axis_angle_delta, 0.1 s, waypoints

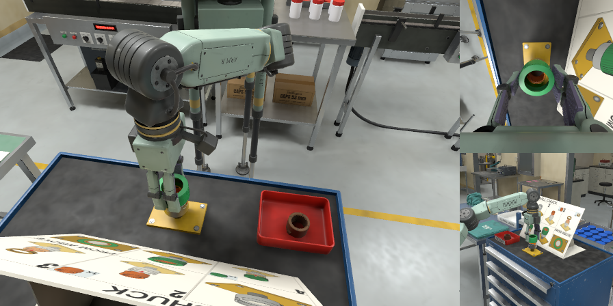R 797 -152 94, 0 0 -100, 97 -24 0, 57. Base. Camera 1113 -79 504, -70 7 -71, 8 100 2

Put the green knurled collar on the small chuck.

position: 0.0 0.0 -0.8; rotation: -0.93 -0.16 -0.34 0.6; gripper: 4.6
base: 0.0 0.0 0.0
